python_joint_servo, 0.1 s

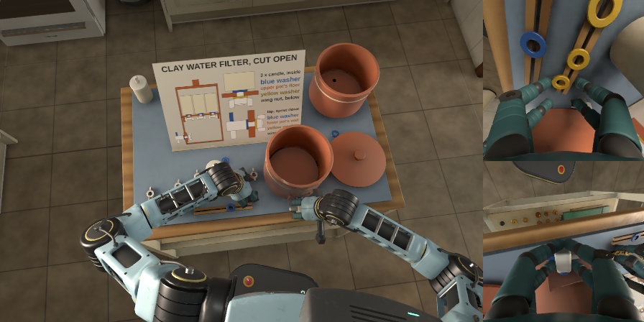R joints 35 26 -69 112 -139 80 149, 359 15 886, 11 29 -95, -24 93 26, 0, tips 19 -5 130, 19 8 130, -19 18 131, -19 -18 131. L joints 19 57 -51 116 51 -65 -96, 396 187 855, 18 -25 -95, 81 58 0, 33, tips 18 24 131, 19 -25 131, -19 -24 131, -19 24 131. Torso joints 789. Base. Camera 122 144 1941, 31 7 -95, 20 -98 0
right.servo_j([0.604, 0.460, -1.209, 1.959, -2.426, 1.403, 2.608])
right.gripper.move(0.000)
right.move_thumb(0.019, -0.005, 0.130)
right.move_index(0.019, 0.008, 0.130)
right.move_middle(-0.019, 0.018, 0.131)
right.move_ring(-0.019, -0.018, 0.131)
left.servo_j([0.334, 0.989, -0.883, 2.027, 0.892, -1.129, -1.670])
left.gripper.move(0.033)
left.move_thumb(0.018, 0.024, 0.131)
left.move_index(0.019, -0.025, 0.131)
left.move_middle(-0.019, -0.024, 0.131)
left.move_ring(-0.019, 0.024, 0.131)
torso.move(0.789)
base.move(0.000, 0.000, 0.000)

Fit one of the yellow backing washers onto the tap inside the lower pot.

right.move_thumb(0.019, -0.004, 0.129)
right.move_index(0.019, 0.005, 0.129)
right.move_middle(-0.019, 0.012, 0.130)
right.move_ring(-0.019, -0.013, 0.130)
left.servo_j([0.334, 0.989, -0.883, 2.026, 0.891, -1.127, -1.671])
left.gripper.move(0.024)
left.move_thumb(0.018, 0.019, 0.131)
left.move_index(0.019, -0.022, 0.131)
left.move_middle(-0.019, -0.021, 0.131)
left.move_ring(-0.019, 0.019, 0.131)
